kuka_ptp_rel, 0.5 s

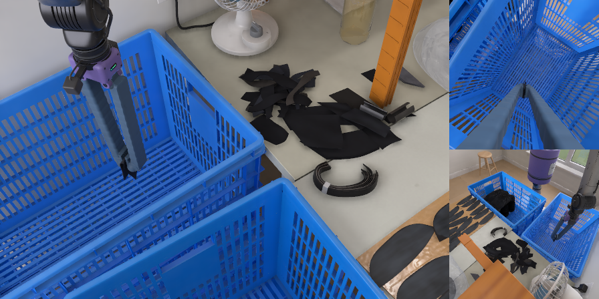R joints 43 65 89 -1 27 16, 580 -526 697, -2 0 -100, 86 52 -1, 3. Torso joints 260. Camera -128 -395 1597, 54 -28 -80, -53 -85 -6

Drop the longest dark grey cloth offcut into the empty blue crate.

PTP_REL {A1 -0.11, A2 9.32, A3 -5.17, A4 1.01, A5 -4.39, A6 -1.06}
GRIP(1.9)
